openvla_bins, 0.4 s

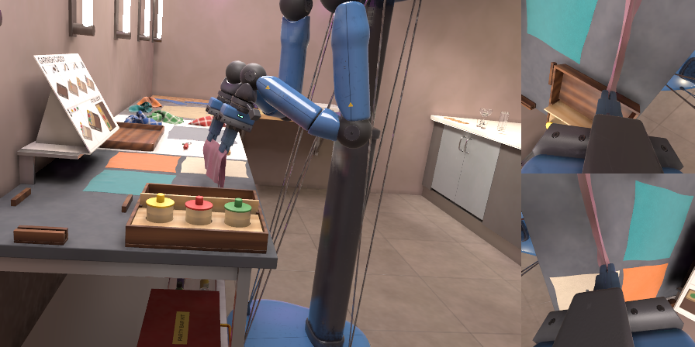R -158 -116 1464, -38 91 19, -87 -28 -40, 2. L -106 -73 1319, -39 90 19, 87 29 40, 2. Base. Camera 1286, 10 -96 -26

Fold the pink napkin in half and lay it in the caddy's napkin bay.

111 126 104 138 79 125 8 138 126 119 138 80 127 8 128 128 128
